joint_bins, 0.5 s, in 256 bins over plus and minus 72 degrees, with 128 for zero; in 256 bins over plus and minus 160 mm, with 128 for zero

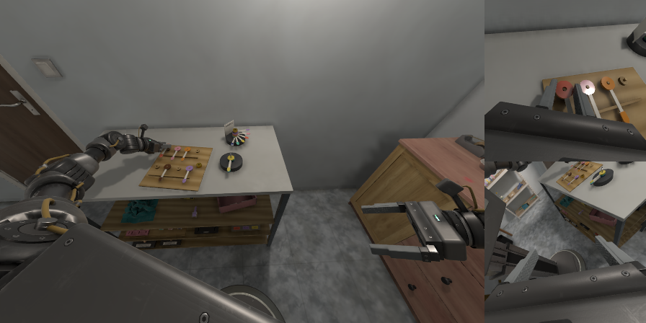R joints 52 65 -39 131 -62 28 -95, 381 -202 247, -6 83 -56, 97 -9 -24, 110. L joints 36 62 -34 50 -36 11 -127, 628 677 45, 79 -11 -60, -13 -99 0, 32. Torso joints 752. Camera 126 29 629, 65 25 -72, 36 -93 0

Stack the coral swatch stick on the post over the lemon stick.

128 128 128 128 128 128 128 255 116 133 141 173 126 97 151 65 128
